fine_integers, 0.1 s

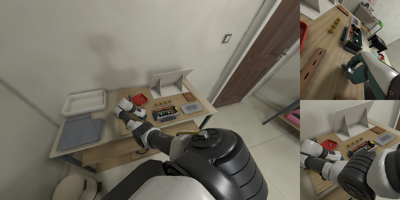R 487 -309 42, 0 0 -100, -59 -81 0, 9, tips 15 36 124, 24 59 125, 6 60 124, -10 40 61, -21 40 56. Base. Head -39 45. Camera 55 -54 760, 54 -44 -71, -63 -78 0
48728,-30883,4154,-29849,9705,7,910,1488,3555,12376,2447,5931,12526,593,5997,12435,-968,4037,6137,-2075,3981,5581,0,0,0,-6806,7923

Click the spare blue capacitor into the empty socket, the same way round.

48726,-30887,4165,-29849,9706,8,0,1738,5304,11725,2223,4845,12134,582,5197,12118,-972,4036,5963,-2072,3966,5388,3,8,2,-6802,7922
